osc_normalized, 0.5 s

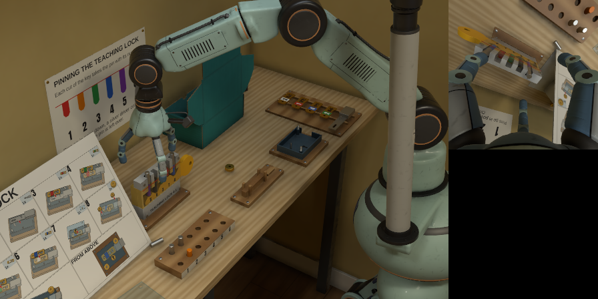R 468 373 165, 0 0 -100, 1 100 0, 125, tips 0 -71 147, 61 35 147, -61 35 147. Base. Camera -421 1337 1101, 47 -67 -57, -82 -58 0

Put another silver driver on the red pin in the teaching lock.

[-0.156, 0.127, 0.002, 0.009, 0.003, -0.216, -0.30, 0.000, 0.069, 0.002, -0.098, -0.058, 0.001, 0.101, -0.060, 0.001, 0.000, 0.000, 0.000]
